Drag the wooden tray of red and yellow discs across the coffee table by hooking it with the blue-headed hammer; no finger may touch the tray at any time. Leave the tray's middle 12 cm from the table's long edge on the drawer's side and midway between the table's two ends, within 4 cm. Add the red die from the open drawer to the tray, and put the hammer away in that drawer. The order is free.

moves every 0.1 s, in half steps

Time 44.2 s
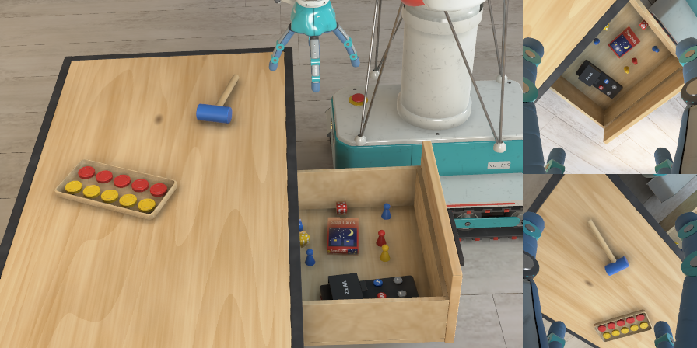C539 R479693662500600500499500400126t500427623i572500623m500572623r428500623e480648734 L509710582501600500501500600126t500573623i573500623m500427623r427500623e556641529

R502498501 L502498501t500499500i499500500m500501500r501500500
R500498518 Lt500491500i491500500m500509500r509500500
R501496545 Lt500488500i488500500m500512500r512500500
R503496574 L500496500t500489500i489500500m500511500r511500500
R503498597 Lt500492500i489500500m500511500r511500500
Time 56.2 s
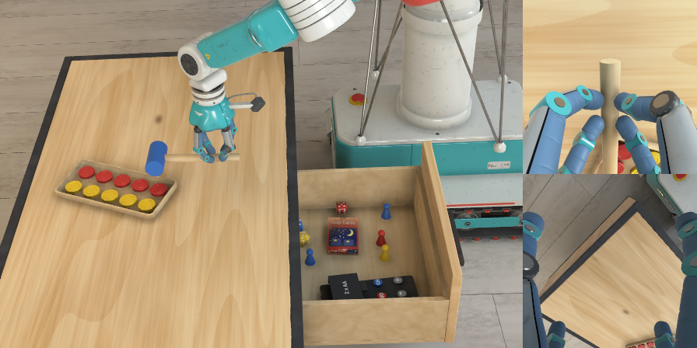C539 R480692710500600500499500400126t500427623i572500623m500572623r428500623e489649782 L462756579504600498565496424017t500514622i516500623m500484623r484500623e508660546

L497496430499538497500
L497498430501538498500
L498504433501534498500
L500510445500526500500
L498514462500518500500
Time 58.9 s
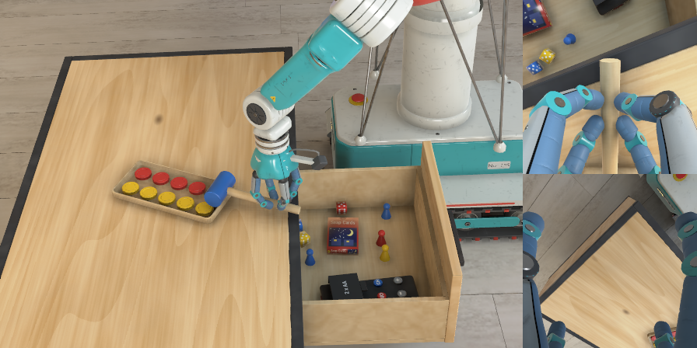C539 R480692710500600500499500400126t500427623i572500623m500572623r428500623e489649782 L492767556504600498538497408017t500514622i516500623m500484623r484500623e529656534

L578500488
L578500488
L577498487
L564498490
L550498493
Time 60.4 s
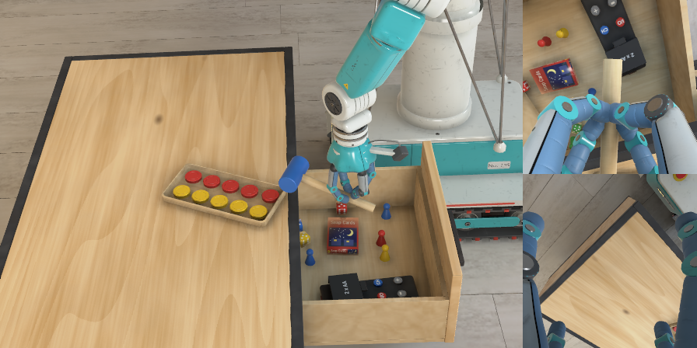C539 R480692710500600500499500400126t500427623i572500623m500572623r428500623e489649782 L527762553505600498544496410007t500505617i505500617m500485623r484500623e546643530

L585538518502480501500
L565564522502478501500e491560496
L540580523500480500500
L507588523500482500500
L486590520499482502500
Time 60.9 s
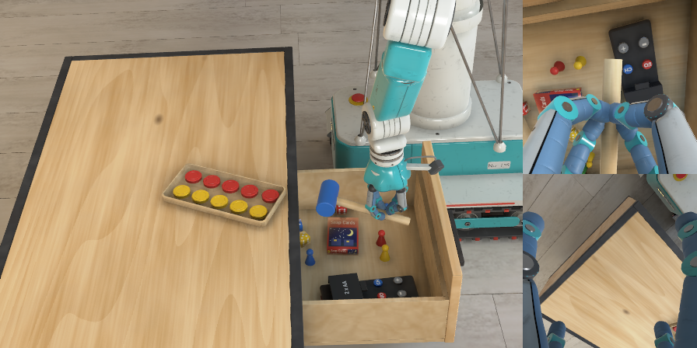C539 R480692710500600500499500400126t500427623i572500623m500572623r428500623e488649782 L540780559506600500560496420007t500505617i505500617m500485623r484500623e544660529

L462586520499484502500
L449580518500486500500
L441574518499486502500
L444568516499486502500
L459556512500490500500
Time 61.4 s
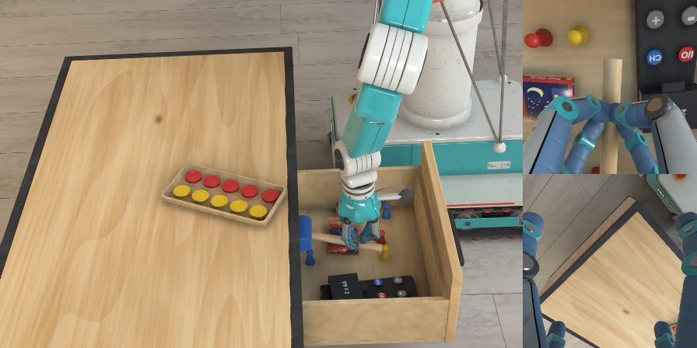C539 R480692710500600500499500400126t500427623i572500623m500572623r428500623e488649782 L528803564505600500571496430007t500505617i505500617m500485623r484500623e536682537

L478540505e478536527
L493520501499498502500e491518515
hold
hold
hold
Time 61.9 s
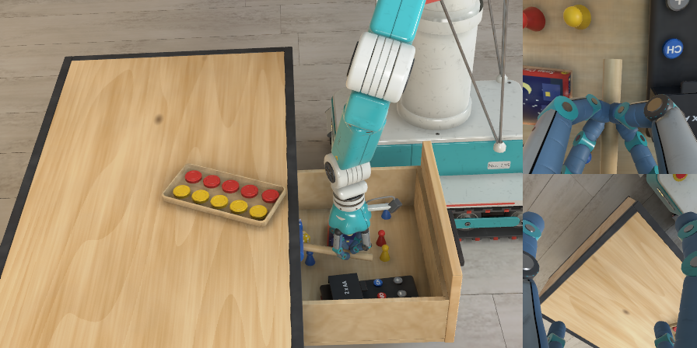C539 R480692710500600500499500400126t500427623i572500623m500572623r428500623e489649782 L525809565505600500573496431007t500505617i505500617m500485623r484500623e533687540

L500496500
hold
L498500499501500498500
L494506499501498489500
L489512499501496483500
L487518500500494480500
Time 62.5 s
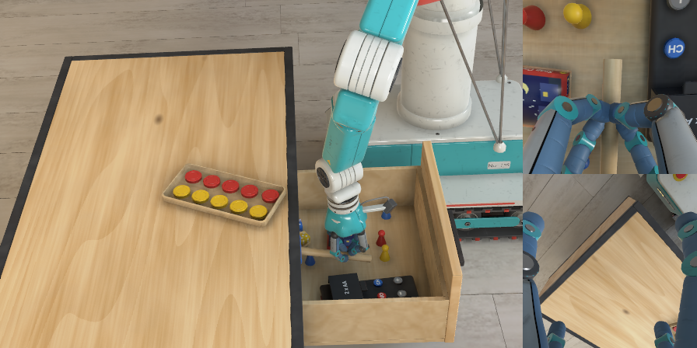C539 R480692710500600500499500400126t500427623i572500623m500572623r428500623e489649782 L524810565511599501573492432007t500505617i505500617m500485623r484500623e527688544

L489524499501496485500
L493530501501498494500
L498530499
L501522498
L498512499
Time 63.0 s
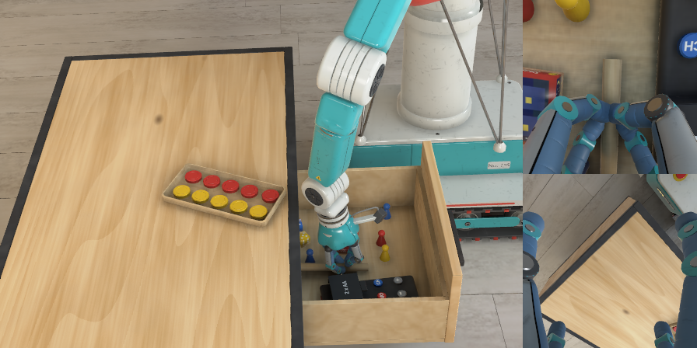C539 R480692710500600500499500400126t500427623i572500623m500572623r428500623e489649782 L523818565521598502574486434007t500504617i505500617m500485623r484500623e522695550

hold
hold
L502506501t500489492
Lt500496497i487500491m500525482r526500482
L502506501500500500500t500510504i506500502m500506495r507500495
Lt500520507i520500506m500491500r492500500
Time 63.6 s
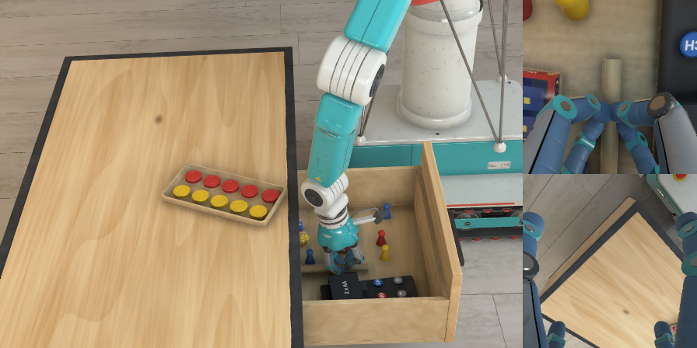C539 R480692711500600500499500400126t500427623i572500623m500572623r428500623e489649782 L523818565521598502573485434010t500508617i507500617m500484622r483500622e522695551

Lt500520507i521500507m500488501r489500501
Lt500519505i521500506m500487501r488500501
Lt500507501i511500503m500492501
L500496500i504500501m500498500r498500500
L500494500t500499500
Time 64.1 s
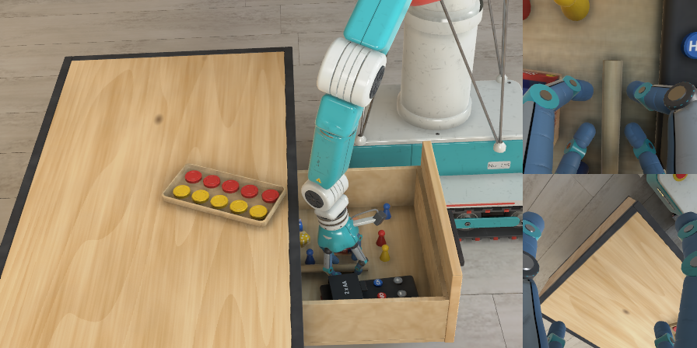C539 R480692710500600500499500400126t500427623i572500623m500572623r428500623e489649782 L523819565521598502573485434042t500528623i528500623m500472623r472500623e523696551

L500488500i499500500
L502480501m500501500
L507472503503502499500
L514470509506506496500
L520470518513514491500
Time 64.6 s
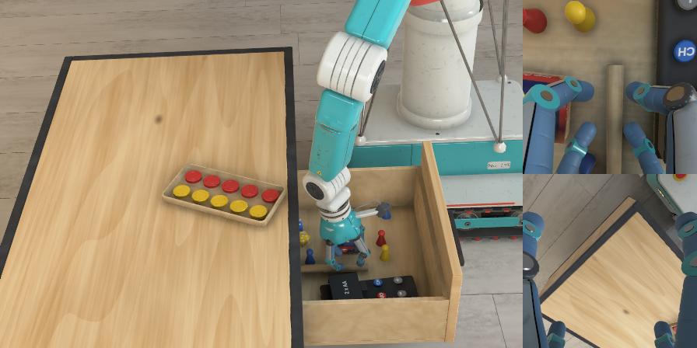C539 R480692710500600500499500400126t500427623i572500623m500572623r428500623e489649782 L525814567523597504571486431040t500527623i527500623m500473623r473500623e522691548

L526472530521520488500
L523476535525524490500
L517482539526524492500
L509486542527524495500
L504488544526524501500
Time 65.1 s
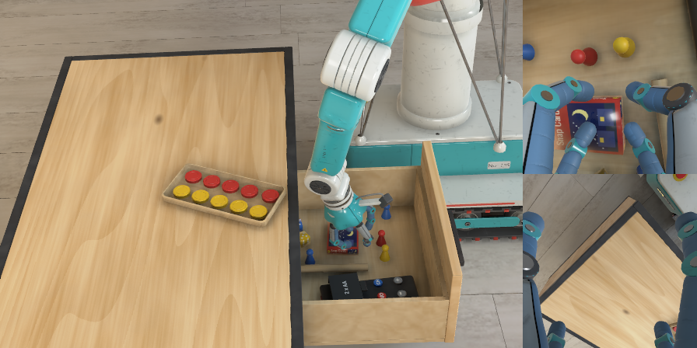C539 R480692710500600500499500400126t500427623i572500623m500572623r428500623e489649782 L529808578533592521553501415040t500527623i527500623m500473623r473500623e524689546

L498492546527522508500
L496496547527522513500
L491498547525520516500
L492500545523518522500
L493500539521516525500
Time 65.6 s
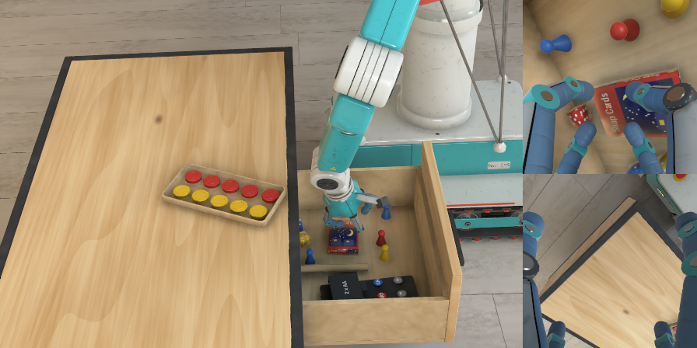C539 R480692710500600500499500400126t500427623i572500623m500572623r428500623e489649782 L527808590524589538534529410040t500527623i527500623m500473623r473500623e529692545

L493500534520516527500
L492500532518514528500
L494500531517512530500
L495502529514512531500
L494504526512510530500
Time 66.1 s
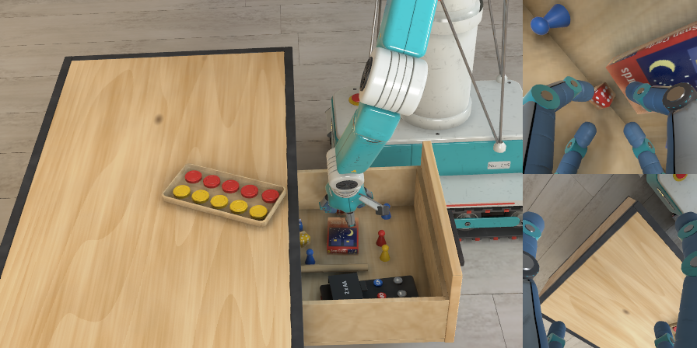C539 R480692710500600500499500400126t500427623i572500623m500572623r428500623e489649782 L525808599505586550513549414040t500527623i527500623m500473623r473500623e538696544

L493506523510508525500
L499508517508506517500
L500504509
hold
L498498499499500502500
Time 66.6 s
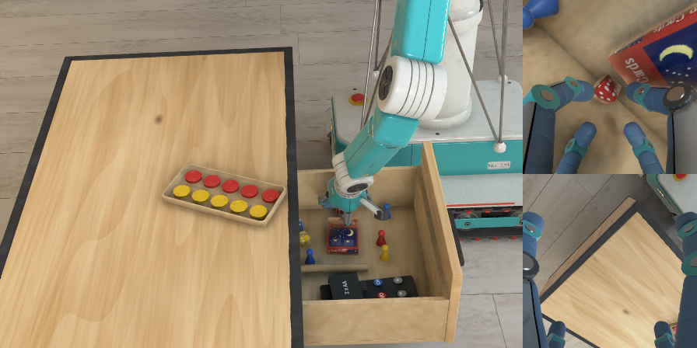C539 R480692710500600500499500400126t500427623i572500623m500572623r428500623e489649782 L524810602497584554505554416040t500527623i527500623m500473623r473500623e546701545

hold
hold
Lt500498500i498500500m500507501r502500500
Lm500508501
Lm500515494
Lm500515494
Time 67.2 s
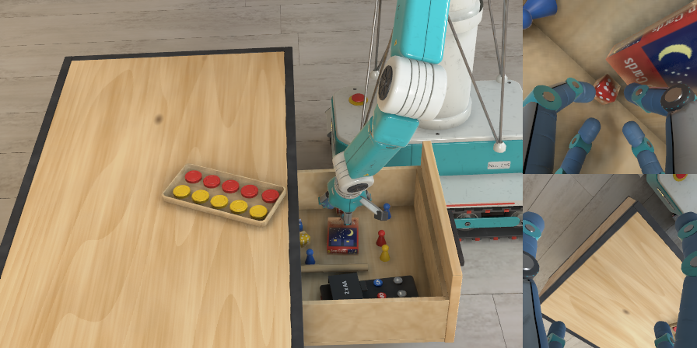C539 R480692710500600500499500400126t500427623i572500623m500572623r428500623e489649782 L524810602497584554504554416030t500525623i525500623m500481623r475500623e546701545

Lm500514493
Lm500513492
Lm500513491
Lm500512491
Lm500511490
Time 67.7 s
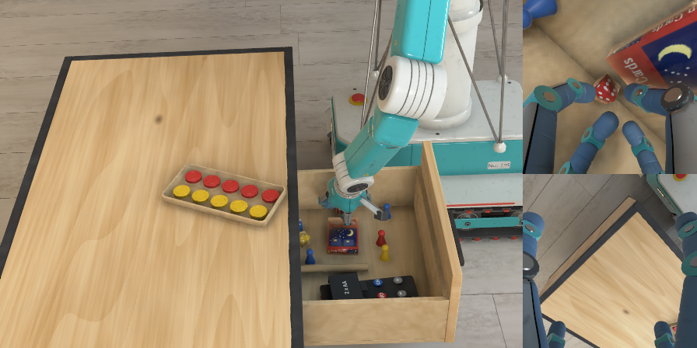C539 R480692710500600500499500400126t500427623i572500623m500572623r428500623e489649782 L524810602497584554504554416010t500525623i525500623m500502611r475500623e546701545

Lm500511489
Lm500510489
Lm500509488
Lt500491500m500507489
Lt500486499m500505490
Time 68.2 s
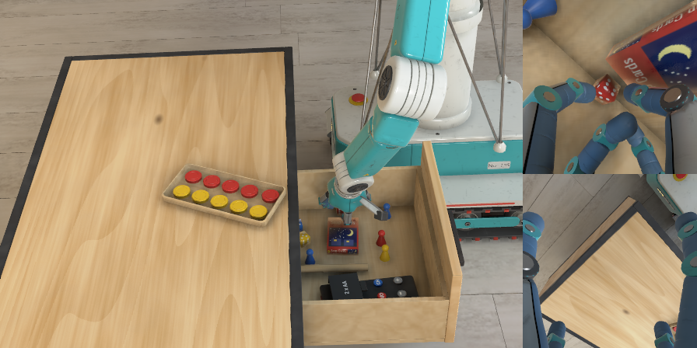C539 R480692710500600500499500400126t500427623i572500623m500572623r428500623e489649782 L524810602497584554504554416000t500523623i525500623m500516594r475500623e546701545

Lt500480493m500503492
Lt500479490m500501494
Lt500480489m500500494
Lt500483490m500500495
Lt500487492m500500494
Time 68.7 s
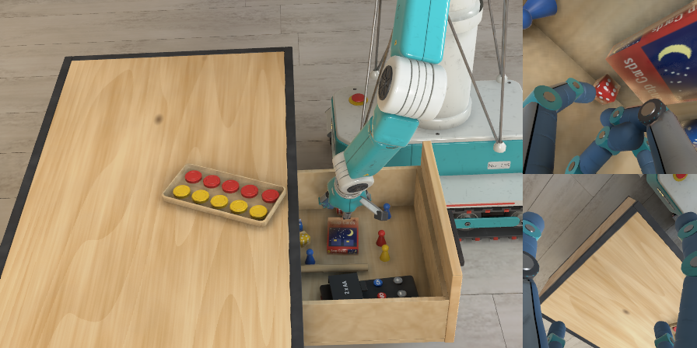C539 R480692710500600500499500400126t500427623i572500623m500572623r428500623e489649782 L524810602497584554504554416000t500497614i525500623m500516584r475500623e546701545

Lm500501495
hold
hold
L500508513e489510508
L502518525e485520517
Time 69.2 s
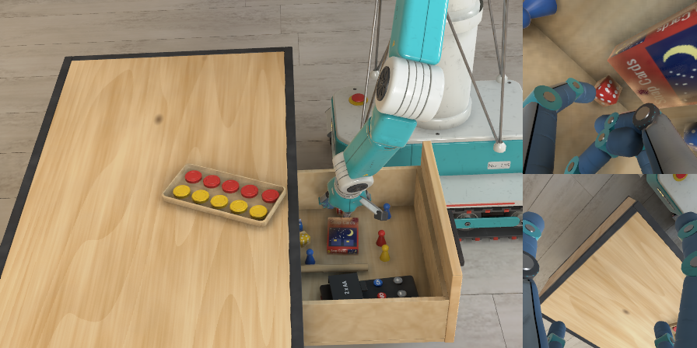C539 R480692710500600500499500400126t500427623i572500623m500572623r428500623e489649782 L524812604497584554504554416000t500493612i525500623m500515581r475500623e545702545

L501522527e490524522
L501520522
L500520518
L500518513
hold
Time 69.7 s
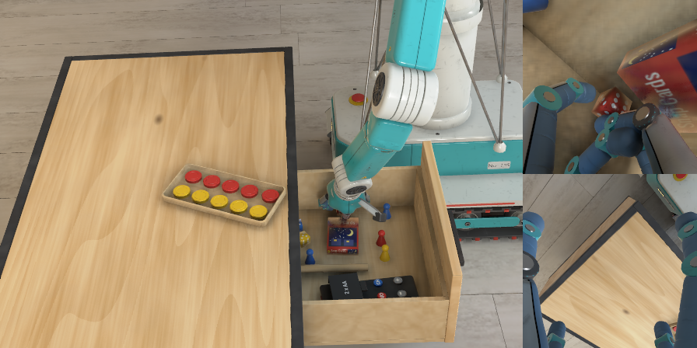C539 R480692710500600500499500400126t500427623i572500623m500572623r428500623e488649782 L524817609497584554505554416000t500493612i525500623m500515581r475500623e545708551

L501500503
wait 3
L500498500
Li493500501r507500501
hold
Li493500501r507500501
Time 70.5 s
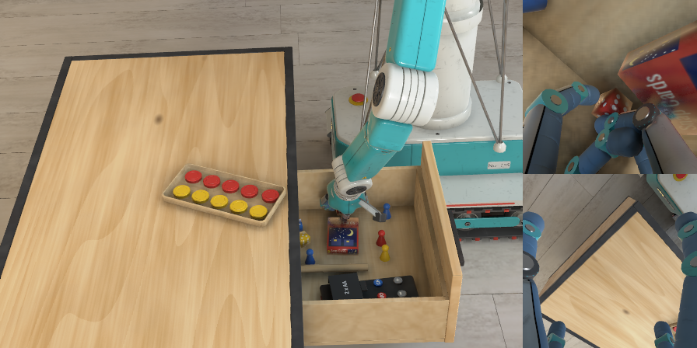C539 R480692710500600500499500400126t500427623i572500623m500572623r428500623e488649782 L524818609497584554505554416000t500493612i521500624m500515581r479500624e545708551

Li492500500r507500501
Li491500499r508500500
Li490500498r509500498
Li489500497r511500497
Li488500496r512500496
hold
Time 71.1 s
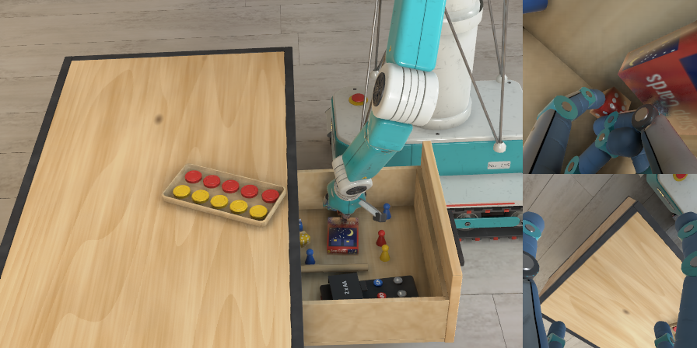C539 R480692710500600500499500400126t500427623i572500623m500572623r428500623e488649782 L524817609497584554505554416000t500491611i515500626m500515581r484500626e545708551

Lr512500495
Lt500497497
Lt500497496
hold
L501486494
L500464480
L497436470500498500500
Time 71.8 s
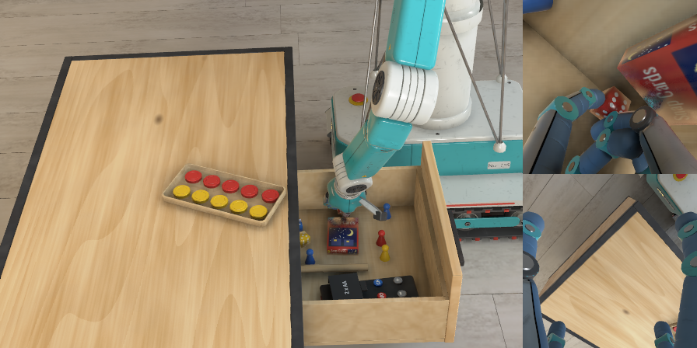C539 R480692710500600500499500400126t500427623i572500623m500572623r428500623e488649782 L524814607497584554504554416000t500489608i515500626m500516580r484500626e544705548

L494414466500496500500
L489402466500494500500e466406451
L486398465501492498500e468400456
L481398465501490498500
L476400462500490500500
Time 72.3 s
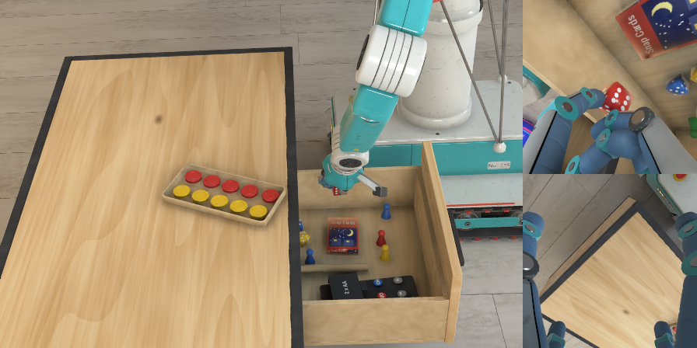C539 R480693710500600500499500400126t500427623i572500623m500572623r428500623e488649782 L520789597494585553510553416000t500490608i515500626m500516580r484500626e536679536

L470404460500490500500
L462410458500490500500
L452418457500488500500
L439426456500488500500
L428438455500488500500
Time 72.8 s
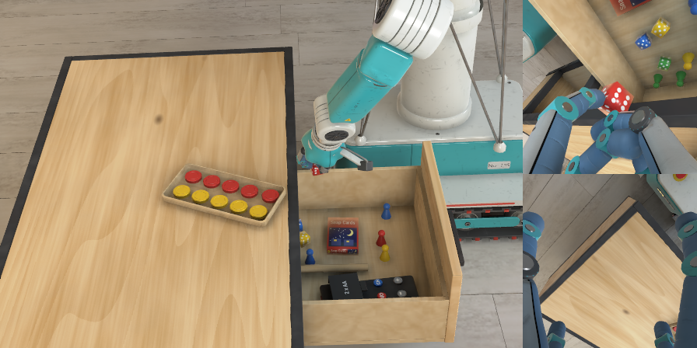C539 R480692710500600500499500400126t500427623i572500623m500572623r428500623e488649782 L508766585489585552519553417000t500489607i515500626m500516580r484500626e543659530

L417450456500488500500e493474501
L409462459500488500500e480488504
L404474459499490502500e472508507
L405488462499492502500
L406494460501492503500
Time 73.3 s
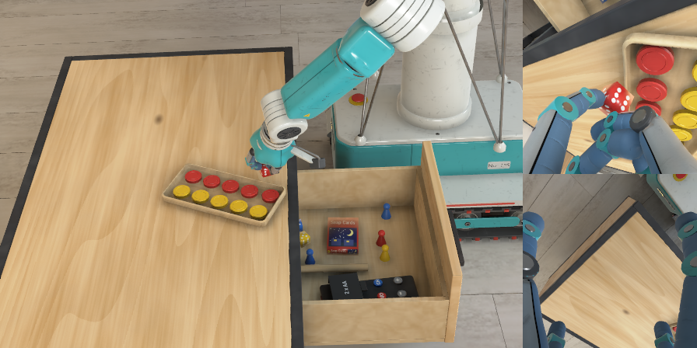C539 R480693710500600500499500400126t500427623i572500623m500572623r428500623e489649782 L485758574484585550526553419000t500489608i515500626m500516579r484500626e538657531

L419504464500494500500
L442510473500496500500
L467510485
L487504494
hold
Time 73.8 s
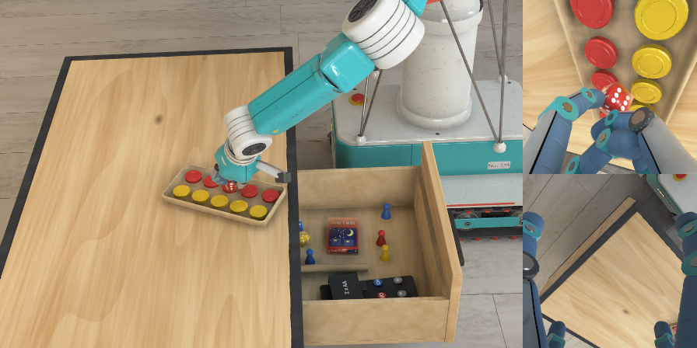C539 R480692710500600500499500400126t500427623i572500623m500572623r428500623e489649782 L469760568482585550529553421000t500490608i515500626m500516580r484500626e532665533

hold
hold
L507510499504500502500
L510522498507500503500
L507524499507500503500
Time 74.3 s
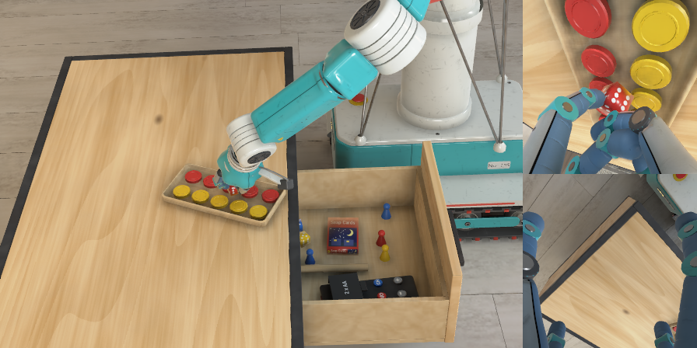C539 R480692710500600500499500400126t500427623i572500623m500572623r428500623e489649782 L470763567481582553528557422000t500489607i515500626m500516580r484500626e533668534

L503518499
L503516499
L501512498
hold
hold
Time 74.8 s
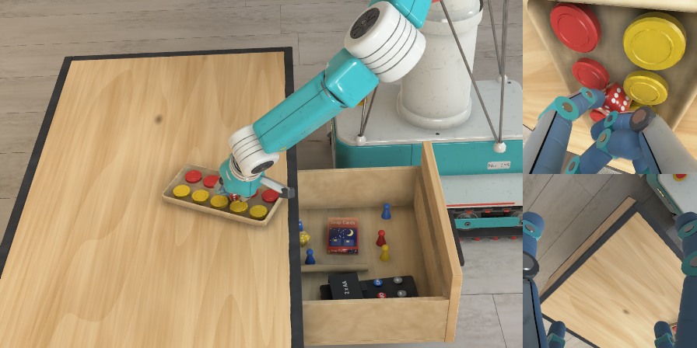C539 R480692710500600500499500400126t500427623i572500623m500572623r428500623e489649782 L470766567480582554528557423000t500489608i515500626m500516579r484500626e533672534

hold
hold
Lt500497496i506500500r494500500
Li507500500r493500500
Lr493500499
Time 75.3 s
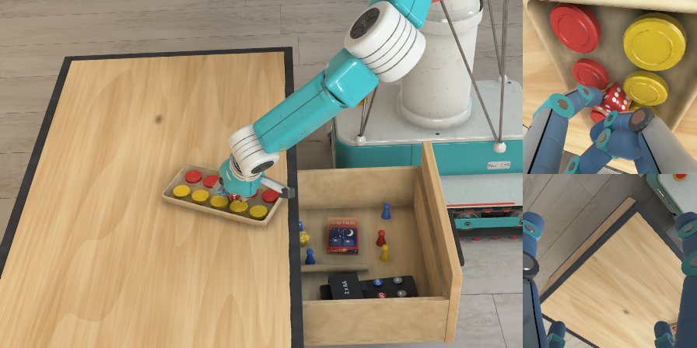C539 R480692710500600500499500400126t500427623i572500623m500572623r428500623e489649782 L470767567480582554528557423000t500489606i518500626m500516579r481500626e533672534

Li506500500r494500500
Li503500499r498500499
Li502500498r499500498
hold
Lt500498499
Li500500499
L502498501i500500499
Lt500499500
hold
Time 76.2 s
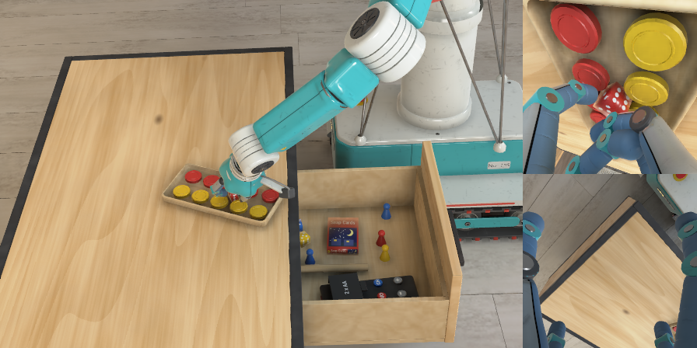C539 R480692710500600500499500400126t500427623i572500623m500572623r428500623e489649782 L470767567480582554528557423000t500489607i523500623m500516579r477500623e533672534

L500494500
L500478500t500499500e497480496
L502458501
L509434504t500499500
L516422508
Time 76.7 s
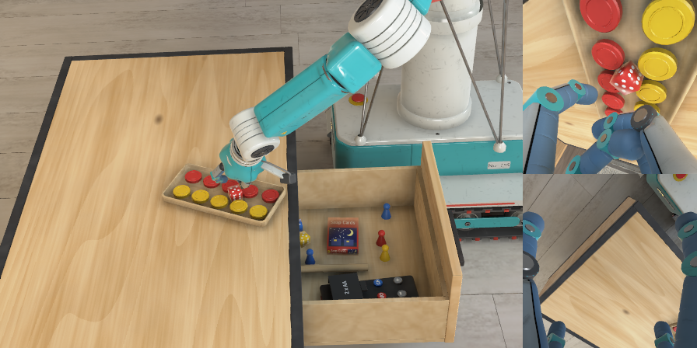C539 R480692710500600500499500400126t500427623i572500623m500572623r428500623e489649782 L471756568480582554528557423000t500490610i523500623m500516579r477500623e535665533

L520428509
L520448509
L513472506
hold
hold
hold
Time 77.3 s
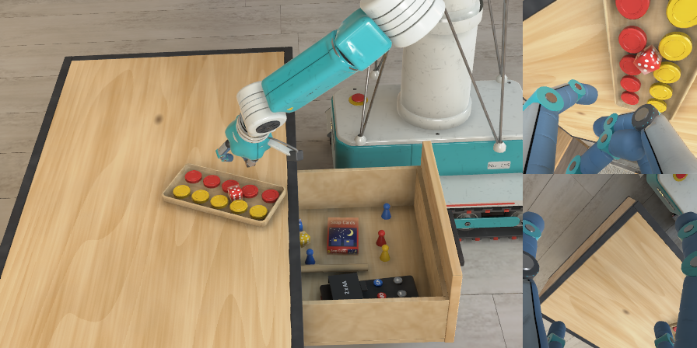C539 R480692710500600500499500400126t500427623i572500623m500572623r428500623e489649782 L474747569481582554528557423000t500491611i523500623m500517578r477500623e539655531

L514488507t500510506i496500500m500491523r504500500
L529478514t500535512i505500500m500457545r496500500
L539470516t500538511i514500500m500453541r487500500
L544468519t500539505i523500500m500449530r478500500
L539474516502500501500t500532501i527500500m500454508r473500500
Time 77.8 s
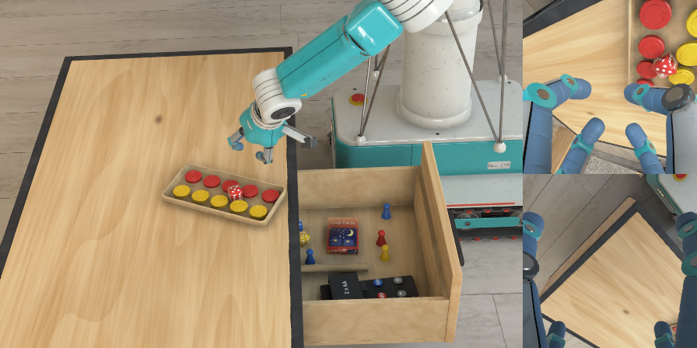C539 R480692710500600500499500400126t500427623i572500623m500572623r428500623e489649782 L481743572481582554528557423028t500525623i530500623m500484619r471500624e543647530

L527480513t500531500i528500500m500461503r472500500
L514490507t500529499i528500499m500465500r471500499
L504494502t500520500i523500499m500475499r477500499
Lm500485499
Lt500506499
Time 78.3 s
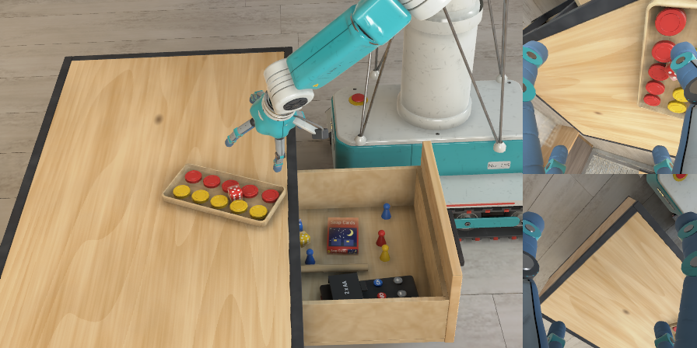C539 R480692710500600500499500400126t500427623i572500623m500572623r428500623e489649782 L486740574480582554528558423126t500570624i571500623m500429623r429500623e545643530

hold
hold
hold
hold
hold
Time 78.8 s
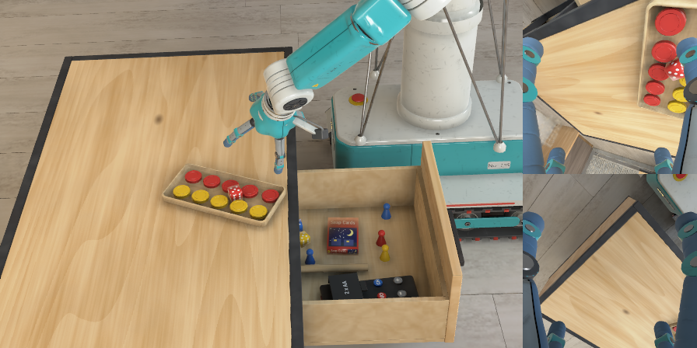C539 R480692710500600500499500400126t500427623i572500623m500572623r428500623e489649782 L486740574481582554528558423126t500573623i573500623m500427623r427500623e545643530

hold
hold
hold
hold
hold
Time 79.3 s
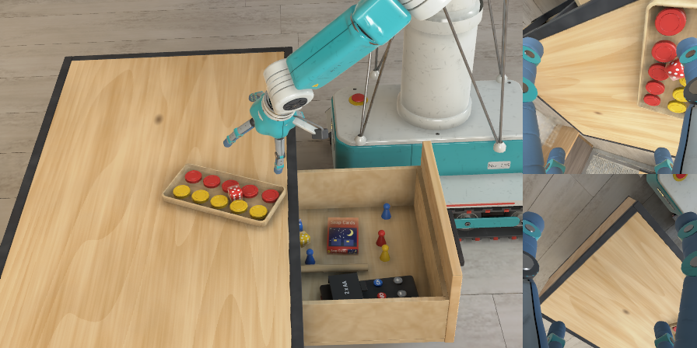C539 R480692710500600500499500400126t500427623i572500623m500572623r428500623e489649782 L486740574481582554528558423126t500573623i573500623m500427623r427500623e545644530

done
